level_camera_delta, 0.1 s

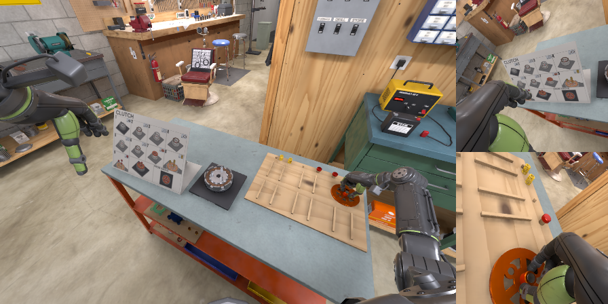R 509 621 424, 1 100 -1, -38 2 93, 7, tips 15 32 125, 15 65 125, 6 43 73, -10 40 65, -21 39 59. L -278 230 265, 0 100 0, 22 0 -97, 96, tips 15 12 123, 21 -106 124, 4 -106 125, -13 -107 122, -28 -104 102. Base. Camera 656, 0 67 74, 100 0 0

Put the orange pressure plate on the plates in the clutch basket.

R500500500500500500493t501513496i502487496m500500497r500500497l501501497 L500500500500500500500 B500500500
